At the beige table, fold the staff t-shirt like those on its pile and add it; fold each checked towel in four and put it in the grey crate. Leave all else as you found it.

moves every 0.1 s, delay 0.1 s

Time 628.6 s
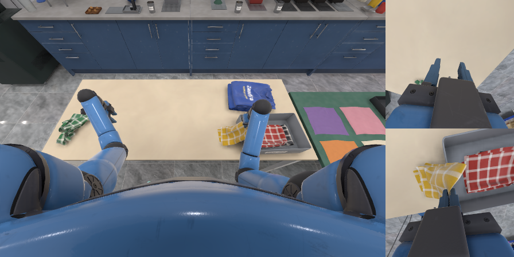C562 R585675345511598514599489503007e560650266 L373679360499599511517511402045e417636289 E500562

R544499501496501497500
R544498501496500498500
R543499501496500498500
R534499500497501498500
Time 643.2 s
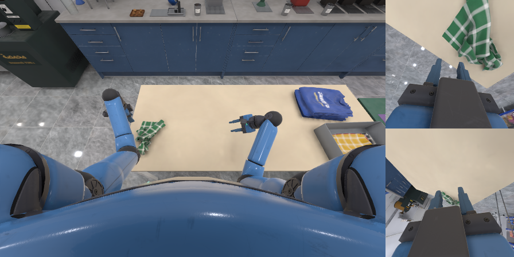C562 R559673342443578526520544412041e560652258 L401683363499600507544507411040e429641286 E500562

L539509503498489498500
L538512503499488499500
L537514502499488499500
L536516501498488499500
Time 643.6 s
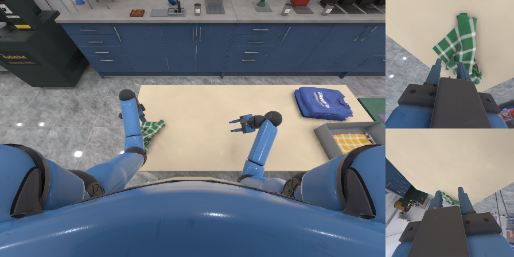C562 R559673342443578526520544412041e561652258 L418687364499600504560504420040e436642285 E500562

L536516502498488499500
L536516502498489499500
L535515502499489499500
L529512502499491500500
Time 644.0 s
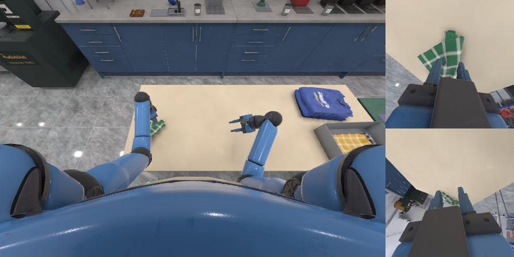C562 R559673342443578526520544412041e561652258 L434695365500600501573501432040e442643285 E500562

L520508501499493500500
L510504501
L503501500
hold
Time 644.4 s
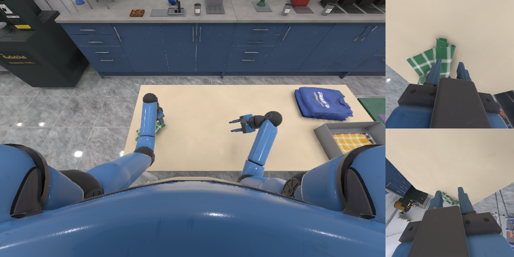C562 R559673342443578526520544412041e560652258 L442698365499600500579500439040e445643286 E500562

hold
hold
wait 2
L499500500
hold
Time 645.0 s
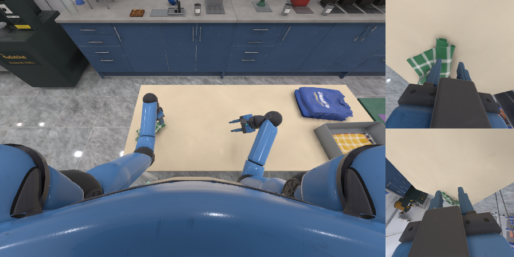C562 R559673342443578526520544412041e560652258 L442698365500600500579500438040e445643286 E500562

hold
hold
L494500501500497500494
L487500502500494500500
L480500503500491500500
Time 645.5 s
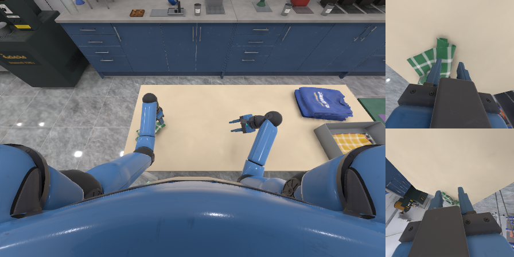C562 R559673342443578526520544413041e560652258 L440698366500600500580500440040e444643286 E500562

L474501504500488500500
L472501504500487500500
L472501505500487500500
L474503504500488500500
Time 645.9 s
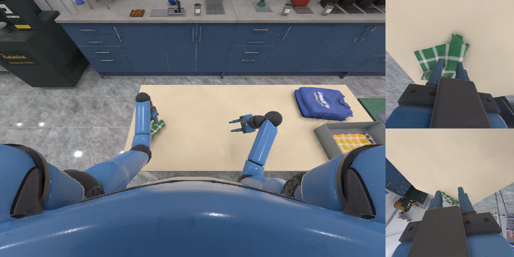C562 R559673342443578526520544413041e561652258 L430698367500600500589500454034e441641288 E500562

L475505504500489500500
L476510505501490500500
L478515505501491500500
L479517505500491501500
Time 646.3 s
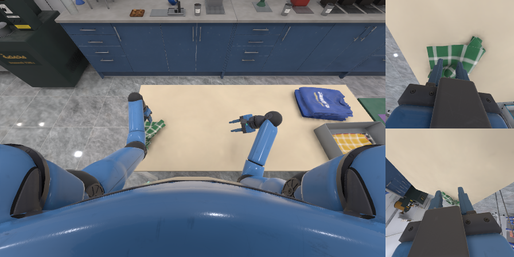C562 R559673342443578526520544413041e560652258 L418701369500600500596500471034e436639292 E500562

L479516505500492501500
L483512504500494500500
L488509502500495500500
L494504501
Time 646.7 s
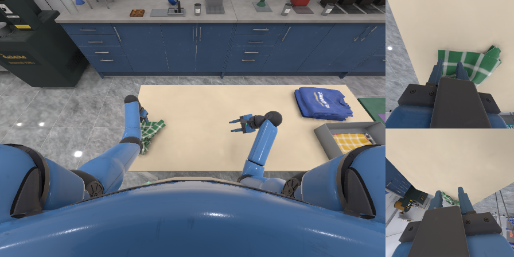C562 R559673342443578526520544412041e561652258 L410708371500600500598500482034e432635296 E500562

hold
hold
hold
L500507500
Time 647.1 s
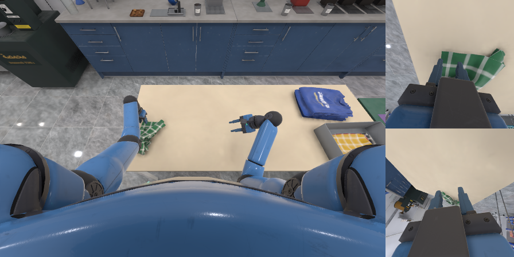C562 R559673342443578526520544413041e561652258 L408710372500600500599500484034e431634297 E500562

L501514501
L501516501
L501515500
L501509499
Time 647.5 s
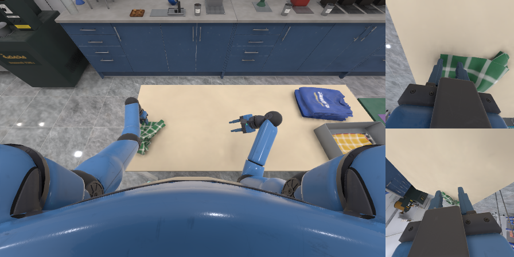C562 R559673342443578526520544412041e561652258 L408715372500600500599500484034e430633299 E500562

hold
hold
hold
L500502500500500500497
hold
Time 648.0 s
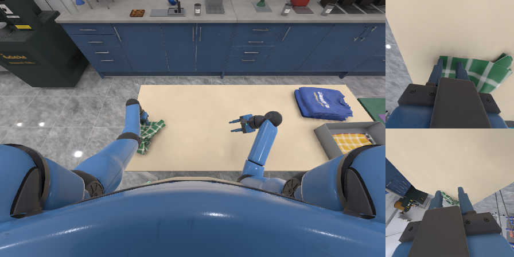C562 R559673342443578526520544413041e560652258 L409716372500600500599500484034e430632300 E500562

L501502499
hold
L500502499500500500497
hold
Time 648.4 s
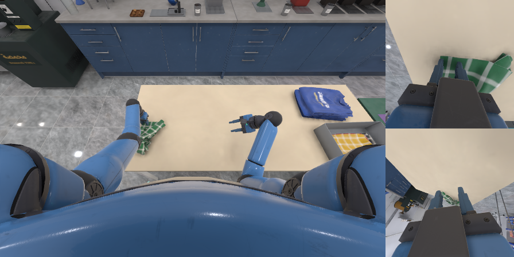C562 R559673342443578526520544413041e560652258 L409716372500600500599500484029e430633299 E500562

L500502499500500500497
hold
L500502499499500500497
hold
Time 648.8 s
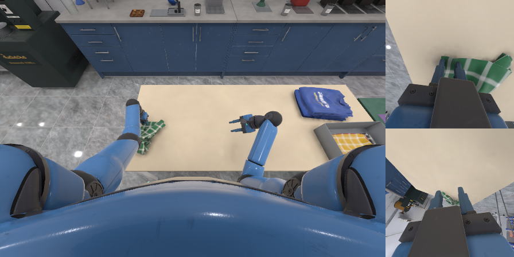C562 R559673342443578526520544413041e560652258 L409716372500600501599500484024e430633299 E500562

L500502500500500500497
hold
L500502499500500500497
hold
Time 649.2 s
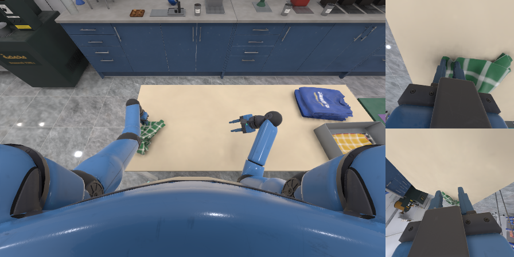C562 R559673342443578526520544413041e560652258 L409716372500600501599500484019e430633300 E500562

L500502499500499500497
hold
L500502499499500500497
hold
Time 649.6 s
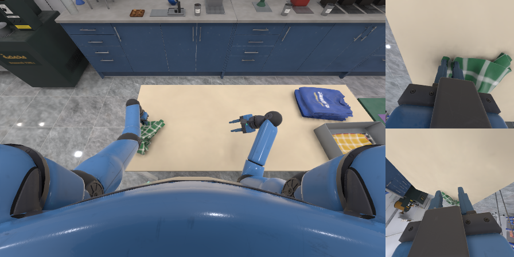C562 R559673342443578526520544413041e560652258 L409716372500600501599500485015e430633299 E500562

L500502499500500500497
hold
L500502499500500500497
hold
hold
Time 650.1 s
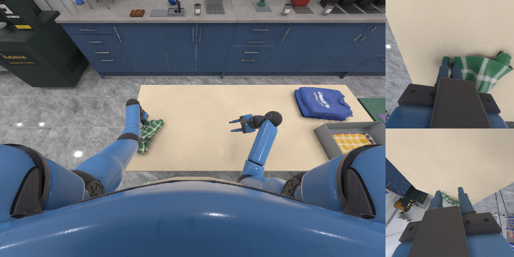C562 R559673342443578526520544413041e560652258 L409716372499600501599501485012e430633299 E500562

hold
L501502499499500500497
hold
L501502499
L502502499
L502502499500500499497
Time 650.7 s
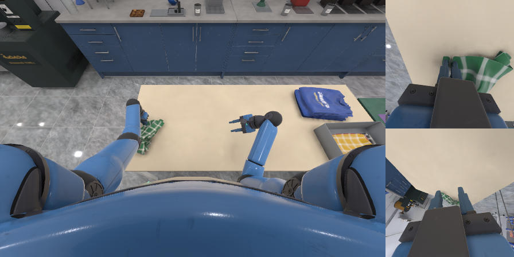C562 R559673342443578526520544413041e560652258 L409716372499600500599501485010e430633299 E500562

hold
L501502499500500500497
hold
L501502498
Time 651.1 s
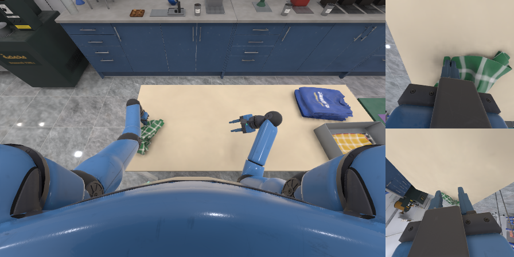C562 R559673342443578526520544413041e560652258 L409716372500600501599500485002e431633299 E500562

L502502498
hold
L501502499499500500507
hold
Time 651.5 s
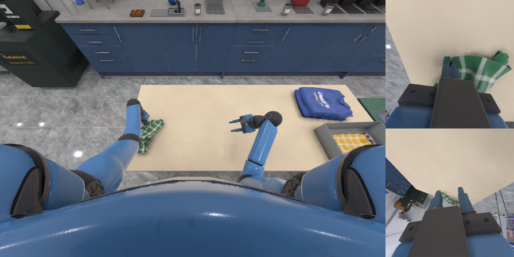C562 R559673342443578526520544413041e560652258 L410716372500600501599501485002e431633299 E500562

hold
hold
hold
hold
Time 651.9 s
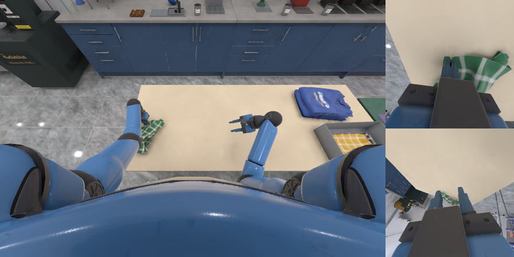C562 R559673342443578526520544413041e560652258 L410716372499600500599501485002e431633299 E500562

hold
L500502499500500499490
hold
hold
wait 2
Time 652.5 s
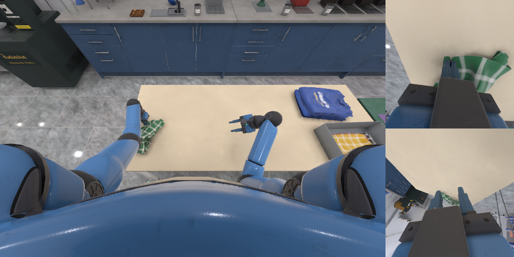C562 R559673342443578526520544413041e560652258 L410716372500600500599500485002e431633299 E500562

hold
hold
L501495498500500500500
L503488497501500500500
L503480497502499500500
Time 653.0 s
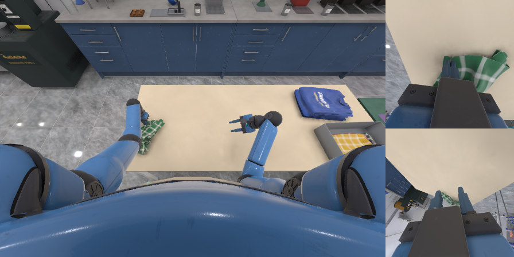C562 R559673342443578526520544412041e561652258 L410715372500600501599500485002e431634298 E500562

L504474497502499500500
L505471497502498500500
L506471496502498499500
L507472496503498498500
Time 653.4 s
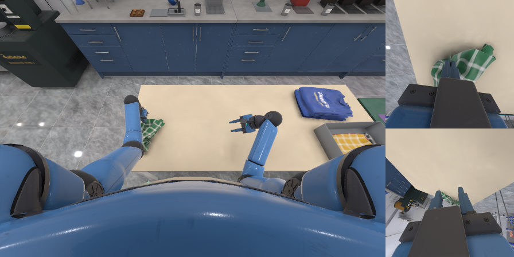C562 R559673342443578526520544413041e560652258 L412703371500600504599501487002e433638292 E500562

L507473496503497498500
L507473495503496499500
L507472496503496499500
L507473496503497498500
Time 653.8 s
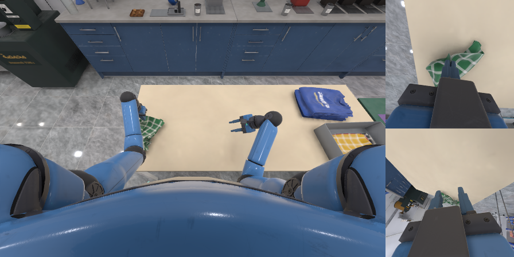C562 R559673342443578526520544412041e561652258 L416691368501600510600499492002e435642287 E500562

L507473496503497498500
L505479496502497499500
L504485498501498499500
L502492499
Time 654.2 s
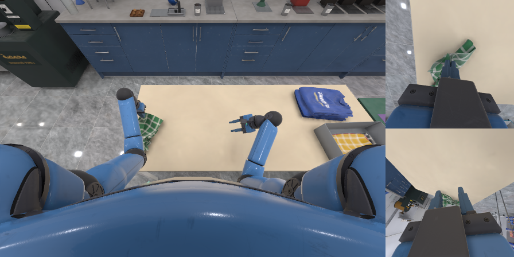C562 R559673342443578526520544413041e560652258 L418680367503599514600498496002e436643284 E500562

hold
hold
hold
hold
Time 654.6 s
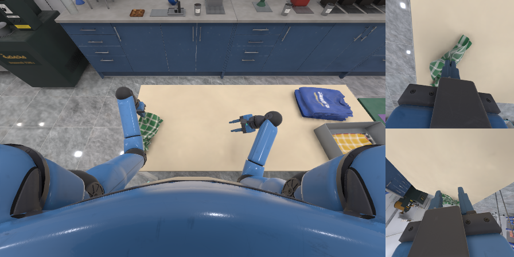C562 R559673342443578526520544412041e561652258 L418679367503599514600497497002e436643284 E500562

hold
hold
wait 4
L501498500501500500500
L504491499503500500500
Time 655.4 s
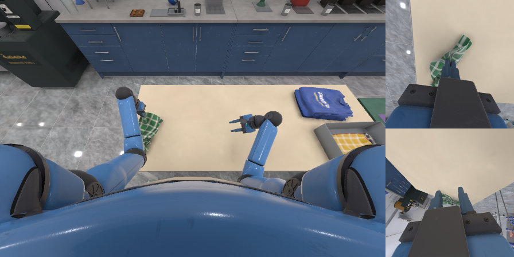C562 R559673342443578526520544412041e561652258 L418679367503599514600497497002e436643284 E500562

L507483498505500500500
L512472498508501500500
L515465497510501500500
L516462497511501499500
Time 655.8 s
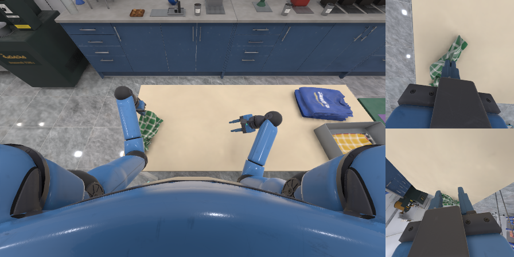C562 R559673342443578526520544412041e561652258 L422672366503598522600498496002e437644281 E500562

L517461497511501499500
L517461497511501500500
L517462497511501500500
L518462498511501499500
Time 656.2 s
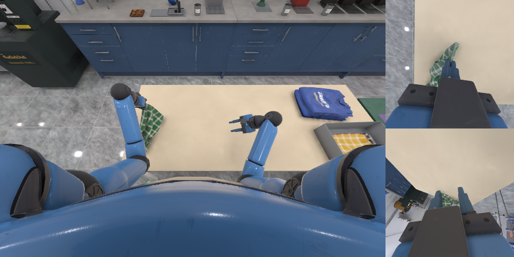C562 R559673342443578526520544412041e561652258 L429654365504592538600498494002e440646278 E500562

L519462499511501499500
L520462499511501499500
L521462500511501499500
L521462500511501499500
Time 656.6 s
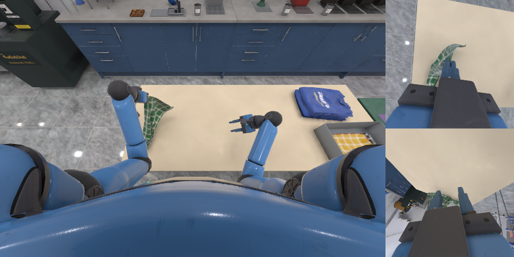C562 R559673342443578526520544412041e561652258 L438637364505584554600499492002e442646279 E500562

L521463500511501500500
L521462500512502500500
L521462500512502499500
L521462500512501499500
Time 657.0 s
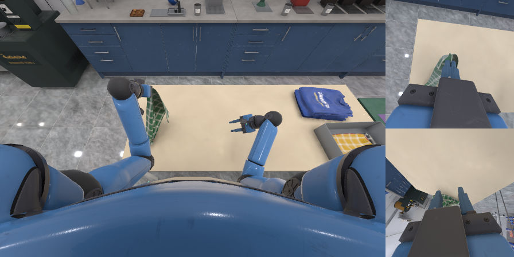C562 R559673342443578526520544412041e561652258 L447620364507574567600500490002e445645282 E500562

L522462500512501499500
L523463500511501499500
L524464500510502499500
L526465499510502498500
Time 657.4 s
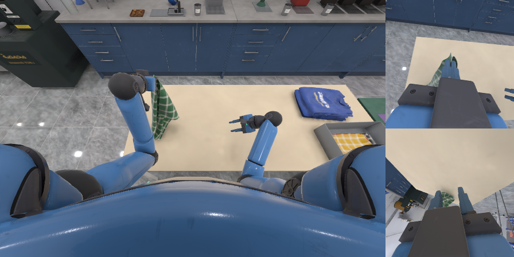C562 R559673342443578526520544412041e561652258 L457603364509560579599501489002e450642288 E500562

L526464499511502498500
L526464499511502498500
L526465499510502498500
L526465499510502499500
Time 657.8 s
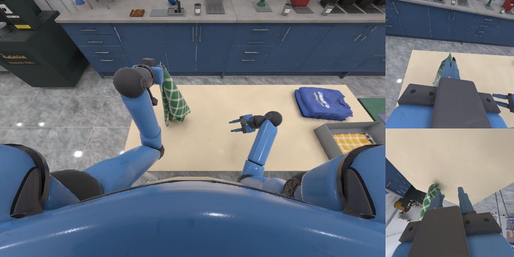C562 R559673342443578526520544412041e561652258 L469587364513547588599500486002e457637294 E500562

L525466499510501499500
L521472499508501498500
L515480499506501499500
L507490499504501500500
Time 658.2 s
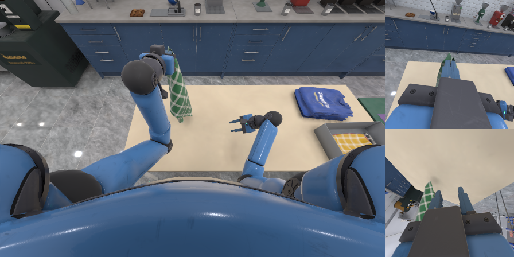C562 R559673342443578526520544412041e560652258 L479573364515534593599500484002e466632298 E500562

L501497500
hold
hold
hold
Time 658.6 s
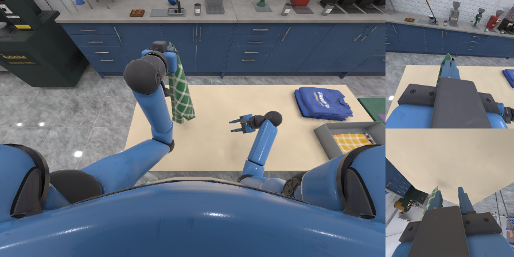C562 R559673342443578526520544413041e561652258 L481570364516531594599501483002e468632299 E500562

hold
B500498500
B499494500
B499489500
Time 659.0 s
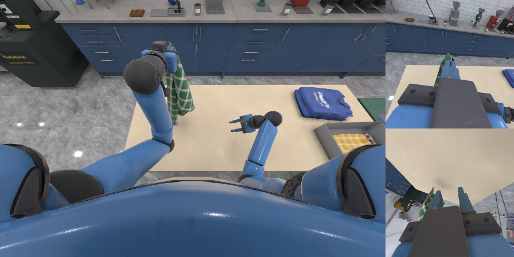C562 R559673342443578526520544412041e561652258 L481571364516531594599500483002e468632299 E500562

B498484500
L504499499500500500500 B497479500
B497474500
B497471500
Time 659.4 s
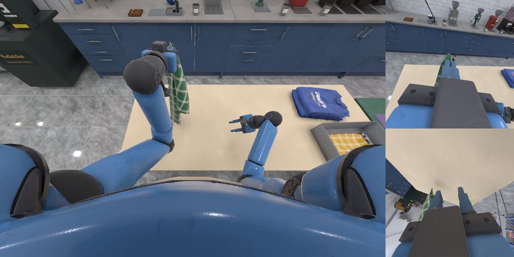C563 R559673342443578526521544412041e561652258 L481571363516531594599500483002e469632298 E500562

B496467500
B495463500
B495459500
B495457500
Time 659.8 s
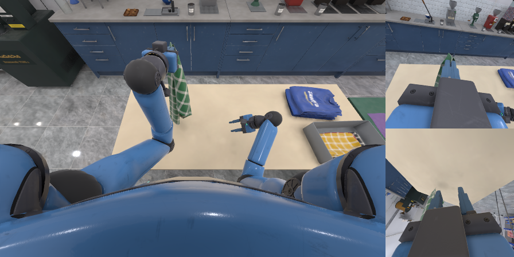C563 R559673342443578526520544412041e561652258 L481571363516531594599500483002e469632298 E500562

B495454500
B494451500
L500500500 B494449500
B494447500
